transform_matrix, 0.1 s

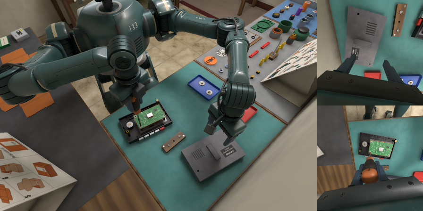R 413 -44 206, -2 -2 -100, -45 89 -1, 32. L 579 190 109, -1 -1 -100, -100 -8 1, 78. Base. Camera 756 -77 676, -53 18 -83, 39 92 -5
right matrix: -0.895 -0.446 -0.021 0.413 -0.446 0.895 -0.020 -0.044 0.028 -0.008 -1.000 0.206; gripper: 0.032
left matrix: 0.076 -0.997 -0.007 0.579 -0.997 -0.076 -0.006 0.190 0.006 0.008 -1.000 0.109; gripper: 0.078
base: 0.000 0.000 0.000

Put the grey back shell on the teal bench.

right matrix: -0.902 -0.432 -0.022 0.413 -0.431 0.902 -0.020 -0.043 0.029 -0.009 -1.000 0.211; gripper: 0.001
left matrix: 0.076 -0.997 -0.007 0.579 -0.997 -0.076 -0.006 0.191 0.006 0.007 -1.000 0.109
